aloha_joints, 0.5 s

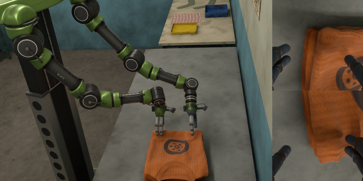R joints -36 26 58 28 -75 106, 504 125 95, 4 -18 -98, 25 -95 18, 99, tips 0 -59 146, 12 58 147, -12 58 147. L joints 9 33 38 63 -73 74, 674 169 95, 15 -31 -94, 24 -91 34, 99, tips 0 59 145, 12 -57 147, -12 -58 147. Torso joints 778. Base. Camera 1107 -1127 1202, -43 74 -52, 89 44 -12
[0.149, 0.579, 0.665, 1.103, -1.273, 1.285, 0.79, 0.000, 0.059, 0.145, 0.012, -0.057, 0.147, -0.012, -0.058, 0.147, -0.635, 0.461, 1.004, 0.497, -1.302, 1.858, 0.79, 0.000, -0.059, 0.146, 0.012, 0.058, 0.147, -0.012, 0.058, 0.147, 0.778, 0.000, 0.000, 0.000]

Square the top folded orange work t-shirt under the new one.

[0.175, 0.535, 0.797, 1.070, -1.333, 1.356, 0.79, 0.000, 0.059, 0.145, 0.012, -0.058, 0.147, -0.012, -0.058, 0.147, -0.661, 0.474, 1.033, 0.489, -1.326, 1.901, 0.79, 0.000, -0.059, 0.146, 0.012, 0.058, 0.147, -0.012, 0.058, 0.147, 0.778, 0.000, 0.000, 0.000]
